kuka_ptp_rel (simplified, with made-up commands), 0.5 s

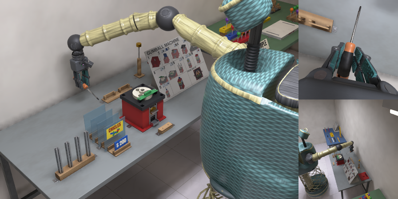R joints 105 10 49 55 -52 -73 -138, 961 -58 137, -6 0 -100, 15 99 0, 32. Torso joints 596. Base. Camera -347 1159 1191, 48 -68 -55, -81 -58 0

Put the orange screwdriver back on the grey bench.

PTP_REL {A1 -11.03, A2 -5.47, A3 0.54, A4 -17.74, A5 5.87, A6 -10.34, A7 -9.22}
GRIP(22.4)
